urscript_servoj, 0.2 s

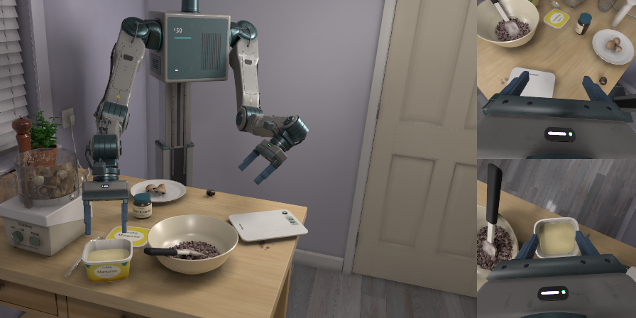R joints 47 23 47 15 -66 1, 806 -535 126, 47 -14 -87, -29 -96 0, 76. L joints 38 -13 65 38 -98 101, 679 -44 159, -6 -74 -67, -100 8 0, 110. Torso joints 937. Camera 1822 -745 691, -82 47 -34, 48 88 5
servoj([0.8163, 0.4050, 0.8191, 0.2650, -1.1545, 0.0185]) # right
rq_move(79) # right
servoj([0.6697, -0.2238, 1.1323, 0.6649, -1.7167, 1.7566]) # left
rq_move(0) # left
set_torso([0.937])

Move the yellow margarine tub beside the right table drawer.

servoj([0.8172, 0.4028, 0.8133, 0.2576, -1.1479, 0.0210]) # right
servoj([0.6707, -0.2233, 1.1296, 0.6659, -1.7159, 1.7559]) # left
